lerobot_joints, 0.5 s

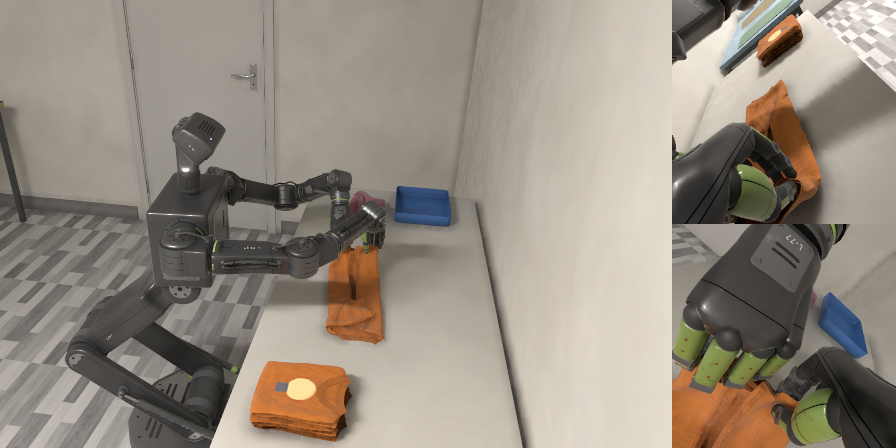R joints 89 0 -82 53 106 -62 -37, 549 136 873, 2 5 -100, 8 100 5, 0, tips 15 43 122, 20 58 126, 3 57 125, -13 52 122, -27 53 110. L joints 55 41 -36 103 93 -90 -34, 447 145 873, 1 -6 -100, -9 99 -6, 0, tips 15 -42 122, 22 -56 125, 4 -55 124, -13 -52 122, -27 -53 110. Torso joints 284. Base. Camera 449 -1481 1827, 0 88 -47, 100 2 4
{"right_j1.pos": 88.7, "right_j2.pos": 0.2, "right_j3.pos": -81.9, "right_j4.pos": 53.3, "right_j5.pos": 106.3, "right_j6.pos": -62.1, "right_j7.pos": -37.2, "right_grip.pos": 0, "right_thumb_x.pos": 15.5, "right_thumb_y.pos": 42.5, "right_thumb_z.pos": 122.2, "right_index_x.pos": 20.5, "right_index_y.pos": 57.8, "right_index_z.pos": 126.3, "right_middle_x.pos": 3.5, "right_middle_y.pos": 56.9, "right_middle_z.pos": 124.8, "right_ring_x.pos": -13.0, "right_ring_y.pos": 51.7, "right_ring_z.pos": 121.7, "right_little_x.pos": -27.2, "right_little_y.pos": 53.3, "right_little_z.pos": 109.6, "left_j1.pos": 54.9, "left_j2.pos": 41.0, "left_j3.pos": -35.5, "left_j4.pos": 103.2, "left_j5.pos": 93.0, "left_j6.pos": -89.7, "left_j7.pos": -34.3, "left_grip.pos": 0, "left_thumb_x.pos": 15.2, "left_thumb_y.pos": -41.8, "left_thumb_z.pos": 122.2, "left_index_x.pos": 21.7, "left_index_y.pos": -55.8, "left_index_z.pos": 125.0, "left_middle_x.pos": 4.2, "left_middle_y.pos": -55.3, "left_middle_z.pos": 124.3, "left_ring_x.pos": -12.8, "left_ring_y.pos": -51.5, "left_ring_z.pos": 122.2, "left_little_x.pos": -27.4, "left_little_y.pos": -52.8, "left_little_z.pos": 109.6, "t1.pos": 284.3, "forward.pos": 0.0, "left.pos": 0.0, "turn_left.pos": 0.0}

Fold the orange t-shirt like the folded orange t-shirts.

{"right_j1.pos": 89.8, "right_j2.pos": 11.5, "right_j3.pos": -76.9, "right_j4.pos": 63.8, "right_j5.pos": 108.1, "right_j6.pos": -65.2, "right_j7.pos": -37.2, "right_grip.pos": 0, "right_thumb_x.pos": 17.2, "right_thumb_y.pos": 58.7, "right_thumb_z.pos": 115.1, "right_index_x.pos": 19.8, "right_index_y.pos": 43.2, "right_index_z.pos": 120.9, "right_middle_x.pos": 3.8, "right_middle_y.pos": 51.6, "right_middle_z.pos": 122.2, "right_ring_x.pos": -13.0, "right_ring_y.pos": 50.7, "right_ring_z.pos": 121.7, "right_little_x.pos": -27.2, "right_little_y.pos": 52.3, "right_little_z.pos": 109.6, "left_j1.pos": 64.8, "left_j2.pos": 31.6, "left_j3.pos": -40.2, "left_j4.pos": 102.2, "left_j5.pos": 89.8, "left_j6.pos": -93.3, "left_j7.pos": -23.3, "left_grip.pos": 0, "left_thumb_x.pos": 17.4, "left_thumb_y.pos": -58.1, "left_thumb_z.pos": 115.2, "left_index_x.pos": 20.0, "left_index_y.pos": -44.9, "left_index_z.pos": 120.9, "left_middle_x.pos": 4.4, "left_middle_y.pos": -50.8, "left_middle_z.pos": 122.3, "left_ring_x.pos": -12.7, "left_ring_y.pos": -52.0, "left_ring_z.pos": 121.9, "left_little_x.pos": -27.4, "left_little_y.pos": -52.7, "left_little_z.pos": 109.6, "t1.pos": 284.4, "forward.pos": -0.2, "left.pos": 0.0, "turn_left.pos": 0.0}
